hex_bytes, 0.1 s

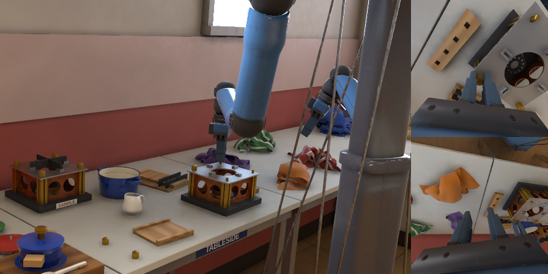R 381 385 1847, -39 91 15, -35 0 -94, 34. L 87 483 1791, 0 100 0, -19 0 -98, 17. Base. Camera 613, 2 23 97, 100 -7 0

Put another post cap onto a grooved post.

800800800800800800A438018018198037F4800FFF800800800
